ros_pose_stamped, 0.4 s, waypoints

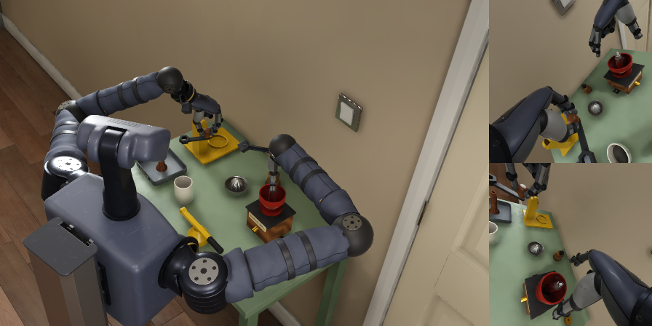R 558 -59 230, 0 0 -100, 86 51 0, 96, tips 15 -9 124, 23 103 125, 7 103 126, -10 40 66, -21 39 60. L 550 188 258, 0 0 -100, -85 52 0, 12, tips 15 -32 124, 24 -59 125, 6 -60 125, -10 -43 56, -22 -42 50. Base. Camera -521 -722 1449, 59 42 -68, 62 -78 5
right_pose: {position: {x: 0.5578, y: -0.0595, z: 0.2299}, orientation: {x: 0.493, y: 0.870, z: -0.002, w: 0.000}}
right_gripper: {position: 0.0960}
right_thumb: {thumb_x: 0.0154, thumb_y: -0.0090, thumb_z: 0.1240}
right_index: {index_x: 0.0235, index_y: 0.1028, index_z: 0.1252}
right_middle: {middle_x: 0.0065, middle_y: 0.1029, middle_z: 0.1257}
right_ring: {ring_x: -0.0101, ring_y: 0.0402, ring_z: 0.0659}
right_little: {little_x: -0.0211, little_y: 0.0393, little_z: 0.0596}
left_pose: {position: {x: 0.5505, y: 0.1877, z: 0.2578}, orientation: {x: 0.488, y: -0.873, z: 0.001, w: 0.000}}
left_gripper: {position: 0.0124}
left_thumb: {thumb_x: 0.0147, thumb_y: -0.0320, thumb_z: 0.1242}
left_index: {index_x: 0.0235, index_y: -0.0588, index_z: 0.1253}
left_middle: {middle_x: 0.0056, middle_y: -0.0599, middle_z: 0.1247}
left_ring: {ring_x: -0.0104, ring_y: -0.0428, ring_z: 0.0557}
left_little: {little_x: -0.0219, little_y: -0.0417, little_z: 0.0505}
base: {forward: 0.0000, left: 0.0000, turn_left: 0.000}

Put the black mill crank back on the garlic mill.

right_pose: {position: {x: 0.5632, y: -0.0761, z: 0.2177}, orientation: {x: 0.466, y: 0.885, z: -0.002, w: 0.000}}
right_gripper: {position: 0.0801}
right_thumb: {thumb_x: 0.0154, thumb_y: 0.0040, thumb_z: 0.1240}
right_index: {index_x: 0.0235, index_y: 0.0908, index_z: 0.1252}
right_middle: {middle_x: 0.0065, middle_y: 0.0919, middle_z: 0.1247}
right_ring: {ring_x: -0.0102, ring_y: 0.0402, ring_z: 0.0655}
right_little: {little_x: -0.0208, little_y: 0.0394, little_z: 0.0597}
left_pose: {position: {x: 0.5493, y: 0.1644, z: 0.2565}, orientation: {x: 0.453, y: -0.891, z: -0.001, w: -0.001}}
left_gripper: {position: 0.0000}
left_thumb: {thumb_x: 0.0184, thumb_y: -0.0559, thumb_z: 0.1152}
left_index: {index_x: 0.0211, index_y: -0.0458, index_z: 0.1203}
left_middle: {middle_x: 0.0054, middle_y: -0.0496, middle_z: 0.1199}
left_ring: {ring_x: -0.0107, ring_y: -0.0431, ring_z: 0.0556}
left_little: {little_x: -0.0215, little_y: -0.0417, little_z: 0.0504}
